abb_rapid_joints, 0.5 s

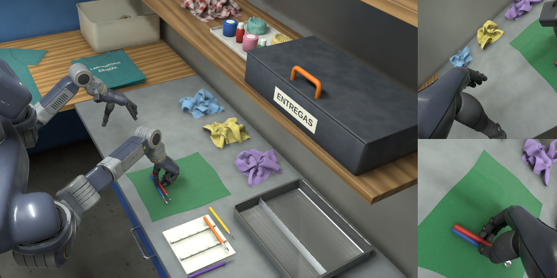R joints -62 66 52 38 -56 -75 33, 497 204 21, -31 -1 -95, 95 2 -31, 9, tips 15 32 125, 24 56 126, 6 57 125, -10 43 56, -22 42 51. L joints 87 54 -56 102 58 -88 -6, 434 448 153, 0 0 -100, -100 0 0, 96, tips 15 12 123, 21 -106 124, 4 -106 125, -13 -107 122, -28 -104 102. Torso joints 550. Base. Camera 99 -885 1126, 37 69 -62, 89 -44 4
T_ROB_R: MoveAbsJ [-62.0,65.6,52.0,37.7,-56.2,-74.5,33.3], vmax, fine, tool0;
T_ROB_R: g_MoveTo 9.0;
T_ROB_R: Set_thumb [15.3,32.5,124.7];
T_ROB_R: Set_index [24.0,56.1,126.1];
T_ROB_R: Set_middle [5.9,57.0,125.3];
T_ROB_R: Set_ring [-10.4,42.9,55.7];
T_ROB_R: Set_little [-22.1,42.1,50.6];
T_ROB_L: MoveAbsJ [86.5,53.5,-55.9,102.0,58.4,-87.6,-6.4], vmax, fine, tool0;
T_ROB_L: g_MoveTo 96.0;
T_ROB_L: Set_thumb [15.0,12.0,123.1];
T_ROB_L: Set_index [21.1,-105.7,124.2];
T_ROB_L: Set_middle [4.0,-106.2,125.3];
T_ROB_L: Set_ring [-12.5,-106.9,121.5];
T_ROB_L: Set_little [-28.1,-104.4,102.2];
Set_torso [550.3];
Set_base [0.0,0.0,0.0];

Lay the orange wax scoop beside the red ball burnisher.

T_ROB_R: g_MoveTo 19.3;
T_ROB_R: Set_thumb [15.2,29.8,124.7];
T_ROB_R: Set_index [24.0,65.0,126.0];
T_ROB_R: Set_middle [5.9,63.0,125.3];
T_ROB_R: Set_ring [-10.4,40.7,62.0];
T_ROB_R: Set_little [-21.1,38.8,55.7];
